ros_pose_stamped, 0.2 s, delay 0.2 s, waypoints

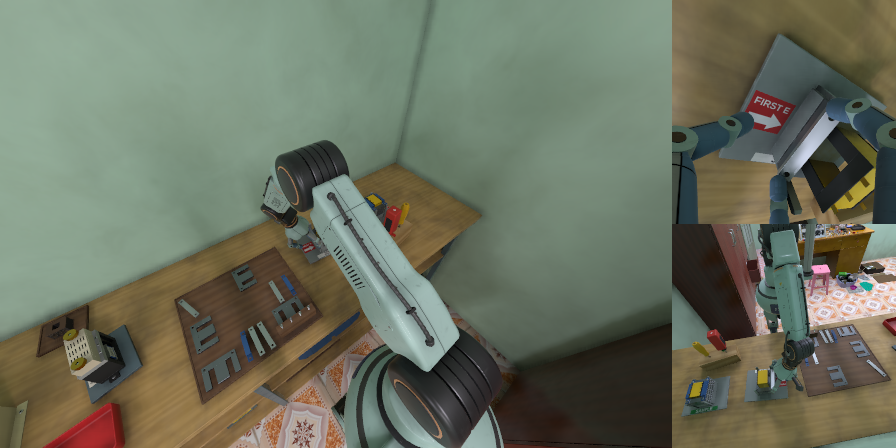R 564 -74 55, -2 -35 -93, -7 -93 35, 80, tips 0 -38 145, 48 21 146, -49 21 146. Base. Camera 34 164 768, 55 -39 -73, -58 -82 0
pose: {position: {x: 0.5643, y: -0.0737, z: 0.0551}, orientation: {x: 0.983, y: -0.036, z: -0.004, w: 0.180}}
gripper: {position: 0.0804}
thumb: {thumb_x: 0.0000, thumb_y: -0.0382, thumb_z: 0.1455}
index: {index_x: 0.0482, index_y: 0.0209, index_z: 0.1464}
middle: {middle_x: -0.0493, middle_y: 0.0214, middle_z: 0.1464}
base: {forward: 0.0000, left: 0.0000, turn_left: 0.000}

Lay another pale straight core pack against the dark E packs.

pose: {position: {x: 0.5650, y: -0.0694, z: 0.0569}, orientation: {x: 0.983, y: -0.036, z: -0.004, w: 0.181}}
gripper: {position: 0.0980}
thumb: {thumb_x: 0.0000, thumb_y: -0.0574, thumb_z: 0.1461}
index: {index_x: 0.0512, index_y: 0.0265, index_z: 0.1464}
middle: {middle_x: -0.0513, middle_y: 0.0265, middle_z: 0.1464}
base: {forward: 0.0001, left: 0.0000, turn_left: 0.000}
